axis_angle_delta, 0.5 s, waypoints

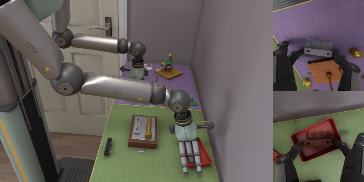R 637 -131 26, 33 -2 -94, -7 -100 0, 87, tips 0 -53 145, 23 102 130, 0 51 147, -23 102 129. L 395 257 18, 3 0 -100, 28 96 1, 78, tips 0 48 145, 23 -86 141, 0 -47 146, -23 -86 141. Base. Camera 465 -706 666, -7 83 -56, 99 10 3

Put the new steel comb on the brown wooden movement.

right position: 0.0 0.0 1.2; rotation: -0.20 -0.98 0.04 0.5; gripper: 9.0; thumb: 0.0 -0.2 0.0; index: 0.0 0.1 -0.1; middle: 0.0 0.3 0.0; ring: 0.0 0.0 0.0
left position: 0.0 0.1 1.4; rotation: 0.35 -0.82 0.45 0.8; gripper: 6.3; thumb: 0.0 -0.8 0.0; index: 0.0 0.8 0.3; middle: 0.0 1.6 -0.1; ring: 0.0 0.8 0.3
base: 0.0 0.0 0.0
